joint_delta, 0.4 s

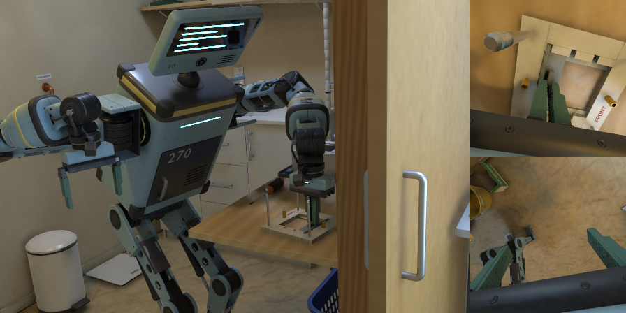R joints 108 104 -56 129 107 -104 39, 295 -467 172, 0 0 -100, -19 -98 0, 110. L joints 135 -7 -126 55 -55 70 141, 602 -22 31, 0 0 -100, -100 -1 0, 5. Torso joints 353. Base. Camera 1327 -1033 542, -68 69 -26, 72 69 -7

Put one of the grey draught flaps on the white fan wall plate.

L495499498499498496500495 B500500500
